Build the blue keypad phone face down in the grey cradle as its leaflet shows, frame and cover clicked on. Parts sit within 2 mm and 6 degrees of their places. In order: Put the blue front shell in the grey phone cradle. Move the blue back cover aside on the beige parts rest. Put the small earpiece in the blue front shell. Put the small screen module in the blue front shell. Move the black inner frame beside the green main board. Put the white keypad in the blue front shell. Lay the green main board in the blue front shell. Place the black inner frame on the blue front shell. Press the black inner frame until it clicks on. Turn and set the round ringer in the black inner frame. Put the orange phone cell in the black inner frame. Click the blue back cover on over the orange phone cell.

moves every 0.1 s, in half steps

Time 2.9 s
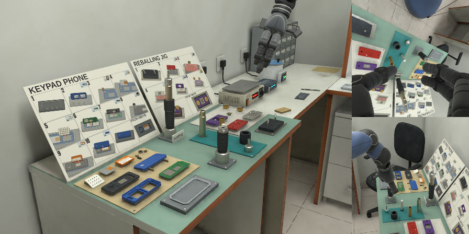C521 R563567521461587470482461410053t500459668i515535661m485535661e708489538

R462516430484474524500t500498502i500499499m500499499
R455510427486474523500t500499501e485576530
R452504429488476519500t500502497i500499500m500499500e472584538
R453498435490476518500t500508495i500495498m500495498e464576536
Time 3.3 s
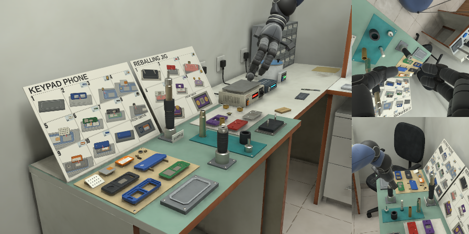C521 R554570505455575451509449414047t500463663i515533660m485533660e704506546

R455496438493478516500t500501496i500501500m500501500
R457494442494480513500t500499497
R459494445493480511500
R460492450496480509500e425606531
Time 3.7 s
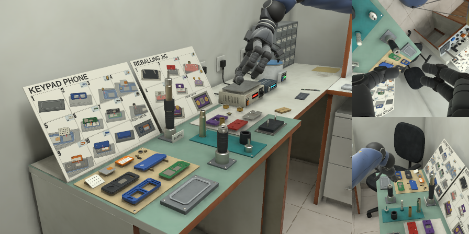C521 R544569492457568440528447420045t500465659i515533660m485533660e691528555

R464490452498482508500e423590528
R460488447499480510500e416586523
R459492445500480507500e405578521
R458488443500480507500
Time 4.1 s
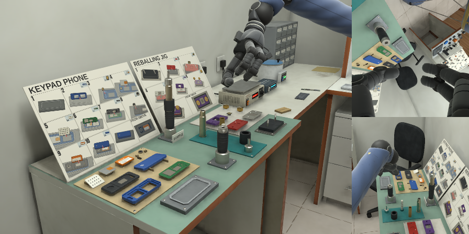C521 R537568483460564435541448425046t500465659i515534660m485534660e671548560

R457486442500478507500
R455486438501476506500
R452486433506474506500
R450484430508474505500
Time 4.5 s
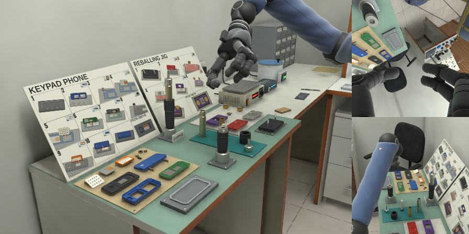C521 R526565469470563429558452434046t500465659i515534660m485534660e643561562

R448484426509474504500
R446484427512472504500
R449486435514474503500e364476485
R456490447514478501500e395446489
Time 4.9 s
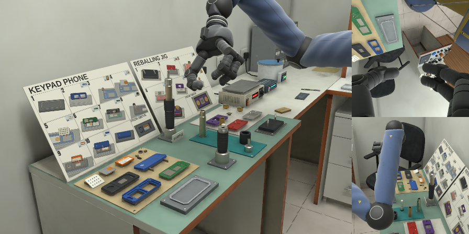C521 R514563454483569429571459443046t500465659i515534660m485534660e609561559

R463492455516482500500e418430492
R462492457516484500500e425424489
R459494464516486500500e432416488
R458496469518486499500e438410484
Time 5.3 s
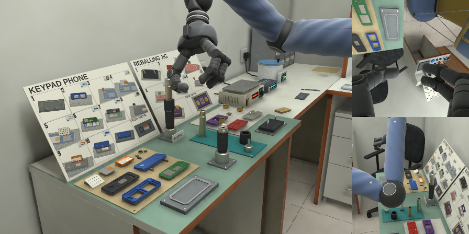C521 R506562445493576436578464449046t500465659i515534660m485534660e590544557

R460496473521488499500
R461494479522490498500e443398476
R459494487523492500500e453388473
R457492496525494499500e455386469
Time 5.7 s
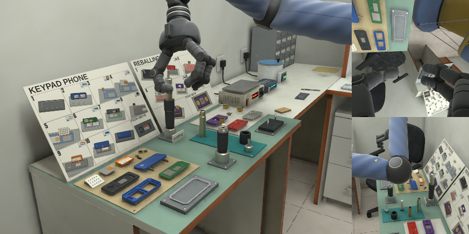C521 R496562442500586448582471451046t500465659i515534660m485534660e577522551

R456492501527496498500e459384464
R455490506528498499500e461384456
R453486512529498501500e464384449
R452480522531500500500e470380443
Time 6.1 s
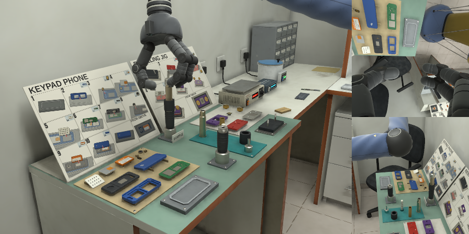C521 R486561444503594466583479449046t500465659i515534660m485534660e567497541

R449474528532502502500e475378436
R450468533533502504500e478380429
R451460539533504504500e482382424
R456458539530506503500e489396427
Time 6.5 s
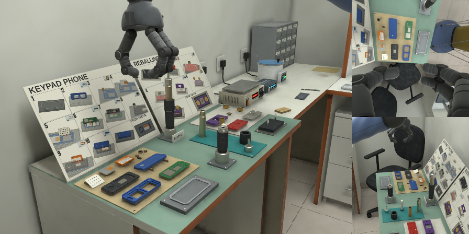C521 R475555453502599488582491444046t500465659i515534660m485534660e562470526

R465464531524504504500e495414435
R478476518516502504500e498442454
R493488507508502502500
hold
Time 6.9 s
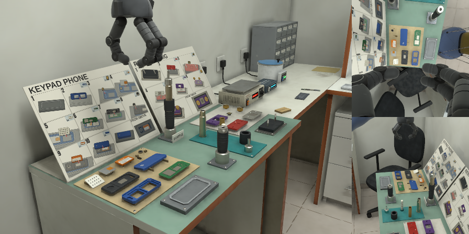C521 R470549458501600500581499441046t500465659i515534660m485534660e562456516

hold
hold
hold
R501496495
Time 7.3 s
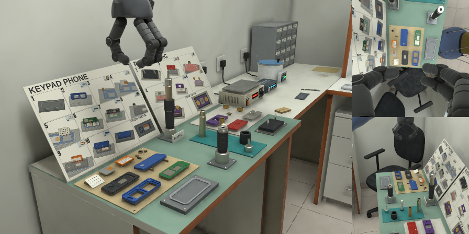C521 R470550458500600500581500441046t500465659i515534660m485534660e562457516

R502496492
R502496492
hold
hold
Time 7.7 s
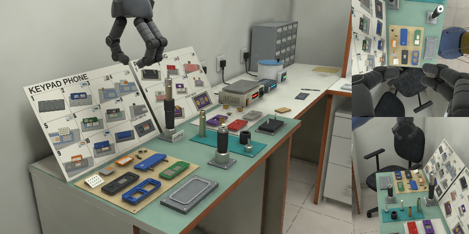C521 R470549458500600500581500441046t500465659i515534660m485534660e562456516

R502514487e499494494
R503534477e498486485
R503554470e494484478
R502566466501500502500e488488477
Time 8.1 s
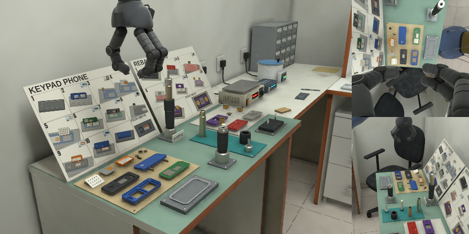C521 R470557454501600500581500441046t500465659i515534660m485534660e561453512

R503582463e475512490
R503592463e464540503
R503598470e459556509
R502598473e460558511
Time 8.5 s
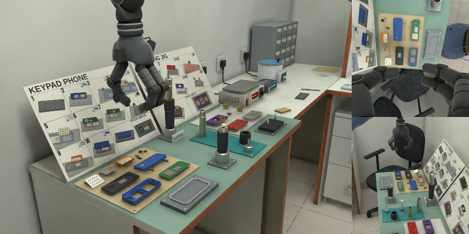C521 R470577447501600501581500441046t500465659i515534660m485534660e553459510

R503598475e460558508
R504598476e459562506
R505600481e462566507
R503598486e464564506
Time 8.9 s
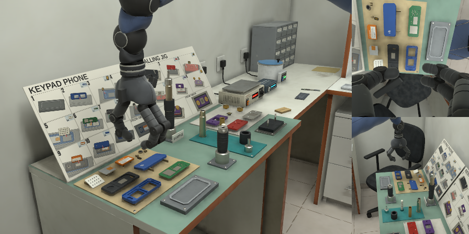C521 R470597442500600500581500441046t500465659i515534660m485534660e544471511

R501594490e466566506
R500586493e470560504
R503574493e476552503
R501556495e483540503
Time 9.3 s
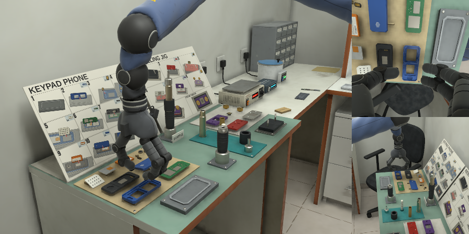C521 R470619441500600500581500441046t500465659i515534660m485534660e538483511

R502536496
R502520499501502502500
R502510499
hold
